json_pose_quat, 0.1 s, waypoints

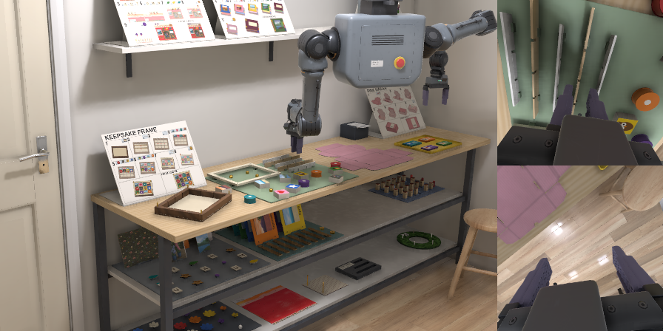R 389 -533 304, 0 0 -100, 0 -100 0, 94. L 465 139 91, 0 0 -100, -91 -42 0, 24. Base. Camera -2371 1236 908, 92 -28 -28, -29 -96 1
{"right": {"position": [0.389, -0.533, 0.304], "rotation": [0.000, -1.000, 0.000, 0.000], "gripper": 0.094}, "left": {"position": [0.465, 0.139, 0.091], "rotation": [0.000, 0.844, -0.536, 0.000], "gripper": 0.024}, "base": [0.000, 0.000, 0.000]}

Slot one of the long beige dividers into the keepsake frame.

{"right": {"position": [0.389, -0.532, 0.304]}, "left": {"rotation": [0.001, 0.845, -0.535, -0.001]}, "base": [0.004, -0.006, -0.004]}
